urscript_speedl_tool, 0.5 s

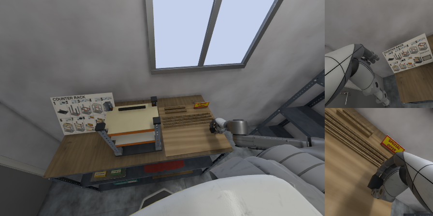R 379 698 429, 0 100 0, -13 0 99, 32, tips 15 26 134, 25 75 135, 7 75 135, -11 70 131. L -594 167 195, 0 100 0, 39 0 -92, 104, tips 9 10 133, 25 -112 135, 7 -113 135, -11 -113 131. Base. Head -23 47. Camera 1601, 0 73 68, 100 0 0

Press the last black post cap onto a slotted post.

speedl(in_tool([0.119, 0.032, -0.126, 0.38, -0.03, 0.07]), a=5) # right
rq_move(212) # right
set_thumb([0.000, 0.000, 0.000]) # right
set_index([0.000, 0.000, 0.000]) # right
set_middle([0.000, 0.000, 0.000]) # right
set_ring([0.000, 0.000, 0.000]) # right
speedl(in_tool([0.001, 0.000, 0.000, 0.00, 0.00, 0.00]), a=5) # left
rq_move(0) # left
set_thumb([0.000, 0.000, 0.000]) # left
set_index([0.000, 0.000, 0.000]) # left
set_middle([0.000, 0.000, 0.000]) # left
set_ring([0.000, 0.000, 0.000]) # left
set_base([0.000, 0.000, 0.000])
set_head([0.00, 0.00])
